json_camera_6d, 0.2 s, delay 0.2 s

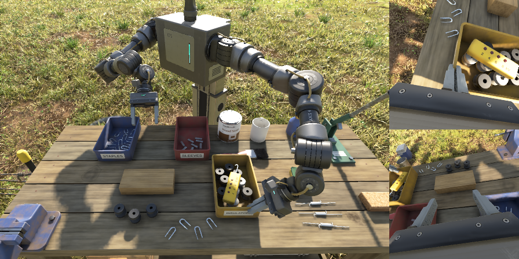R -201 -32 863, 8 96 -26, -100 6 -7, 80. L 188 262 702, -64 59 49, 0 -64 76, 3. Camera 711, 0 -77 -64
{"right": {"position": [-0.201, -0.032, 0.863], "rotation": [0.056, -0.261, -0.964, -0.995, 0.060, -0.074], "gripper": 0.080}, "left": {"position": [0.188, 0.262, 0.702], "rotation": [-0.766, -0.490, -0.416, -0.003, -0.644, 0.765], "gripper": 0.003}}

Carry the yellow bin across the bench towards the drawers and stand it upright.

{"right": {"position": [-0.201, -0.031, 0.864], "rotation": [0.054, -0.261, -0.964, -0.996, 0.059, -0.071], "gripper": 0.080}, "left": {"position": [0.208, 0.270, 0.692], "rotation": [-0.766, -0.490, -0.416, -0.005, -0.643, 0.766], "gripper": 0.000}}
